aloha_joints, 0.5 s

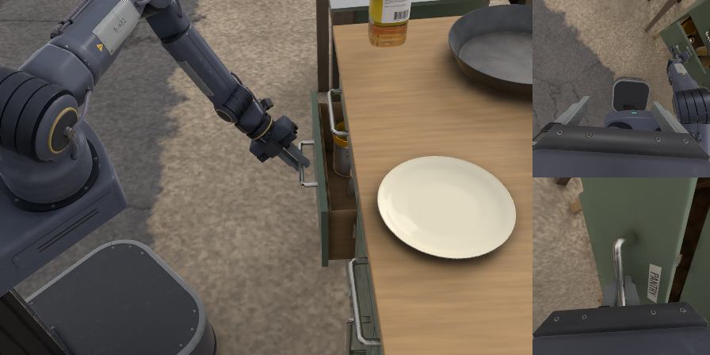R joints -25 96 -40 82 -70 20 52, 542 -261 625, 33 -57 -75, 54 -54 65, 12. L joints -30 11 -6 85 -17 93 24, 400 158 1176, 0 0 -100, 0 -100 0, 110. Torso joints 509. Camera -53 -856 1486, 43 53 -73, 71 -70 -9
[-0.524, 0.186, -0.105, 1.475, -0.301, 1.626, 0.424, 1.00, -0.443, 1.674, -0.703, 1.431, -1.219, 0.354, 0.908, 0.11, 0.509]

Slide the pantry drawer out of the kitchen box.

[-0.523, 0.187, -0.105, 1.474, -0.300, 1.625, 0.424, 1.00, -0.702, 1.723, -0.613, 1.618, -1.196, 0.391, 1.134, 0.00, 0.509]
